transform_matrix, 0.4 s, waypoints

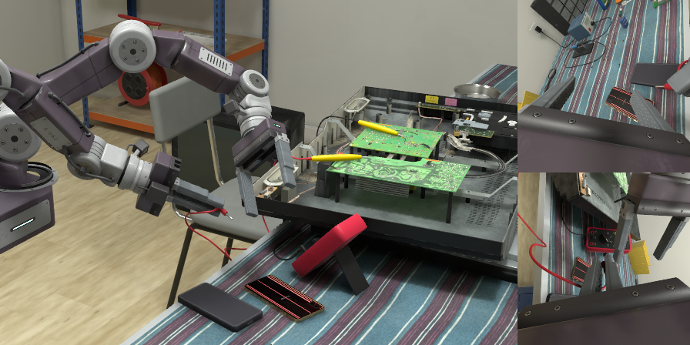R 464 302 156, 75 52 -40, 40 13 91, 9. L 567 330 193, 57 -63 -53, -71 -5 -71, 98. Camera 1307 -957 866, -47 79 -39, 86 52 1
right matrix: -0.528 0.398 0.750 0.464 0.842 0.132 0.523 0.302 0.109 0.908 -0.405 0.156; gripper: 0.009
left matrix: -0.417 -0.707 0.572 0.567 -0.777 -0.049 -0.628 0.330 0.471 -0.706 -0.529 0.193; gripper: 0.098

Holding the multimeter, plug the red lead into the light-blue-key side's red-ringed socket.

right matrix: -0.447 0.538 0.715 0.486 0.825 -0.060 0.562 0.332 0.344 0.841 -0.417 0.123; gripper: 0.000
left matrix: 0.024 -0.596 0.803 0.601 -0.650 -0.619 -0.441 0.375 0.760 -0.511 -0.402 0.192
